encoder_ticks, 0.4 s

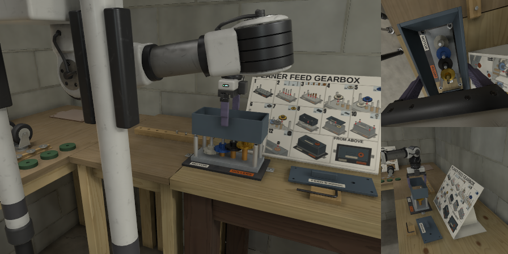R joints 92 99 -86 122 100 -89 120, 589 -205 153, 0 1 -100, 100 1 0, 97. Torso joints 642. Base. Camera -237 -459 399, 86 41 -31, 42 -91 -1
3099,3170,1070,3440,3183,1038,3411,97,642,0,0,2048

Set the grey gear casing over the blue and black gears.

3092,3167,1055,3445,3172,1050,3420,87,641,0,0,2048
